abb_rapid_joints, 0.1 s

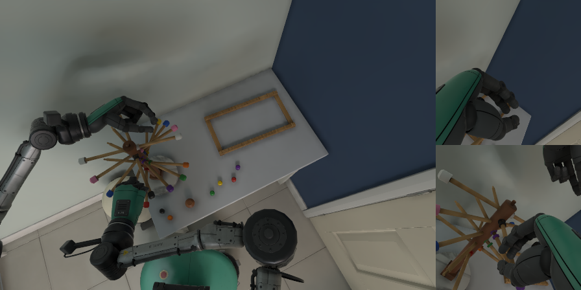R joints 83 13 -104 117 21 -95 105, 397 87 358, 34 2 -94, 94 8 34, 8, tips 15 36 124, 24 58 125, 6 58 125, -10 40 66, -21 39 59. L joints 49 37 -38 93 93 -49 38, 543 25 510, -19 -89 -43, -98 22 -3, 8, tips 15 -36 125, 24 -58 126, 6 -59 126, -10 -40 66, -21 -39 60. Torso joints 448. Base. Camera 296 -165 1079, 34 3 -94, 7 -100 -1
T_ROB_R: MoveAbsJ [82.8,12.7,-103.6,117.4,21.2,-94.5,105.0], vmax, fine, tool0;
T_ROB_R: g_MoveTo 7.5;
T_ROB_R: Set_thumb [15.2,35.7,123.9];
T_ROB_R: Set_index [23.6,58.2,125.3];
T_ROB_R: Set_middle [6.2,58.2,124.8];
T_ROB_R: Set_ring [-10.1,40.1,66.1];
T_ROB_R: Set_little [-21.4,39.3,59.5];
T_ROB_L: MoveAbsJ [48.7,37.0,-38.3,93.2,92.8,-48.8,37.6], vmax, fine, tool0;
T_ROB_L: g_MoveTo 7.7;
T_ROB_L: Set_thumb [15.0,-35.7,124.6];
T_ROB_L: Set_index [24.1,-58.2,125.6];
T_ROB_L: Set_middle [5.9,-58.7,125.5];
T_ROB_L: Set_ring [-9.7,-39.9,66.2];
T_ROB_L: Set_little [-21.4,-39.4,59.5];
Set_torso [448.0];
Set_base [0.0,0.0,0.0];

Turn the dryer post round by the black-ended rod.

T_ROB_R: MoveAbsJ [82.8,12.5,-103.5,117.2,21.3,-94.6,104.9], vmax, fine, tool0;
T_ROB_R: g_MoveTo 7.6;
T_ROB_R: Set_thumb [15.3,35.6,123.9];
T_ROB_R: Set_index [23.6,58.7,125.3];
T_ROB_R: Set_middle [6.2,58.9,124.6];
T_ROB_R: Set_ring [-10.2,40.1,66.2];
T_ROB_R: Set_little [-21.1,39.3,59.5];
T_ROB_L: MoveAbsJ [56.9,35.4,-44.2,87.5,89.0,-59.3,45.4], vmax, fine, tool0;
T_ROB_L: g_MoveTo 7.8;
T_ROB_L: Set_thumb [14.9,-35.6,124.6];
T_ROB_L: Set_index [24.1,-58.3,125.7];
T_ROB_L: Set_middle [5.9,-58.8,125.6];
T_ROB_L: Set_ring [-10.4,-39.9,66.0];
T_ROB_L: Set_little [-21.1,-39.5,59.2];
Set_base [0.1,0.0,0.0];
